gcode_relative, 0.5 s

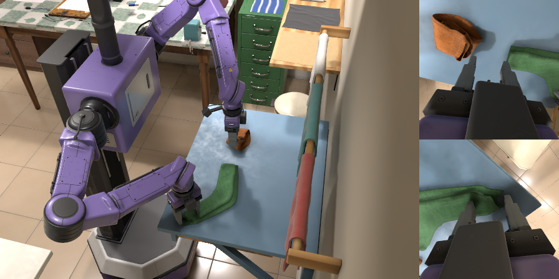R 352 -257 799, 2 2 -100, -67 -74 -3, 55. L 433 48 872, 4 1 -100, 15 -99 0, 47. Base. Camera 648 -963 1865, -21 69 -70, 97 26 -3

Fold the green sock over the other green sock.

T1 G91 G1 X0.0 Y-0.2 Z-4.7
